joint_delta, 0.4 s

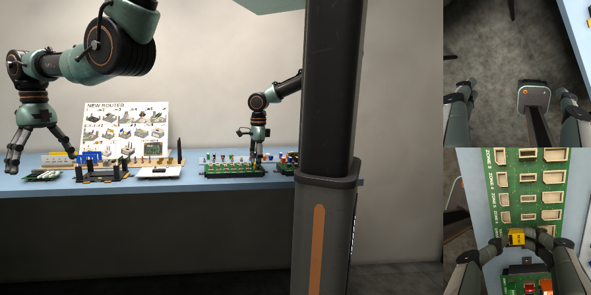R joints -38 24 105 20 -64 64, 195 -352 48, 2 -1 -100, 54 -84 2, 22, tips 0 -21 145, 12 18 146, -12 18 146. L joints 24 0 69 0 -93 90, 544 238 156, 0 0 -100, 0 -100 0, 126, tips 0 75 145, 12 -74 147, -12 -74 147. Torso joints 937. Base. Camera -186 606 334, 48 -85 -21, -87 -49 -1

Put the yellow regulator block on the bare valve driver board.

R501498496499502498485t500506498i500497499m500497499 L500500501500500500500 B500500500
